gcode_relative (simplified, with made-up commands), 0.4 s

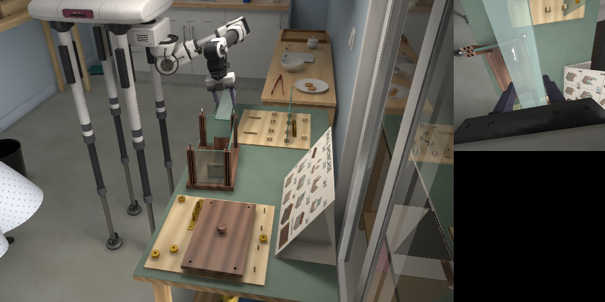R 576 -254 281, 20 2 -98, 98 8 20, 54. Base. Camera 873 -1618 965, -18 82 -55, 98 20 -1

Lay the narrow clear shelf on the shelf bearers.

G91 G1 X-17.8 Y-49.1 Z-27.0 A-0.2 B-2.0 C0.7 S44.1
